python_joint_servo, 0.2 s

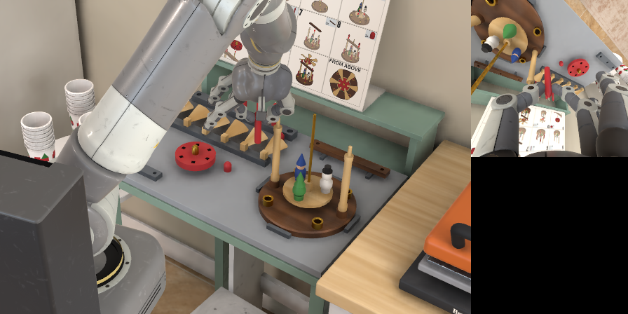R joints 67 31 60 118 -32 33 -111, 602 -90 229, 37 17 -91, -28 96 6, 9, tips 0 -20 175, 30 95 176, 0 13 178, -30 94 176. Torso joints 790. Camera -658 -502 1095, 76 28 -59, 35 -94 2
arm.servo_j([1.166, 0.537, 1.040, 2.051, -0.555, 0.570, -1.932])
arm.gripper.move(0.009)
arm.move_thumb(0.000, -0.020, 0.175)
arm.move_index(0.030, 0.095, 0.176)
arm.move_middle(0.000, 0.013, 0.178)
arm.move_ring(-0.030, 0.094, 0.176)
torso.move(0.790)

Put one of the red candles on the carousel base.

arm.servo_j([1.314, 0.552, 1.083, 2.113, -0.542, 0.551, -2.028])
arm.gripper.move(0.000)
arm.move_thumb(0.000, -0.014, 0.173)
arm.move_middle(0.000, 0.002, 0.173)
